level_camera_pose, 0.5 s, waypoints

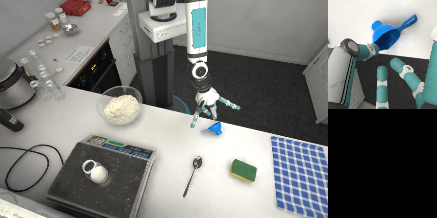R 220 659 449, 38 88 -27, -12 34 93, 27, tips 0 -22 147, 109 -35 133, 13 17 147, -13 17 146, -109 -35 133. Camera 767, -1 81 59, 100 2 0
R555665362538588473488534593027t500500500i500500500m500500500r500500500l500500500

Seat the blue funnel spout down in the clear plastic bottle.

R556669360538589476468537587027t500500499i504499496m500500501r500500501l496499496
